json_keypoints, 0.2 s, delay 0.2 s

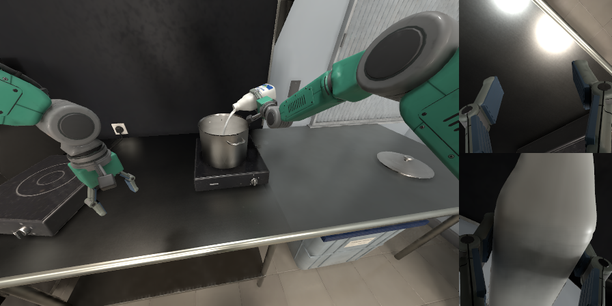R 844 -217 277, 98 18 3, -8 29 95, 70. L 429 250 154, 0 0 -100, -80 60 0, 72. Base. Camera 133 -10 486, 81 -10 -58, -12 -99 0
{"right": {"points": [725.7, -237.7, 273.1, 847.5, -229.7, 234.1, 839.9, -203.3, 319.8]}, "left": {"points": [429.0, 249.5, 273.7, 392.3, 276.9, 153.7, 465.7, 222.2, 153.7]}, "base": [0.0, 0.0, 0.000]}

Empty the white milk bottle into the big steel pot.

{"right": {"points": [723.2, -229.8, 281.2, 845.8, -224.1, 249.9, 836.5, -191.9, 323.2]}, "left": {"points": [428.9, 249.5, 273.7, 392.2, 276.8, 153.7, 465.6, 222.1, 153.7]}, "base": [0.0, -0.1, 0.000]}
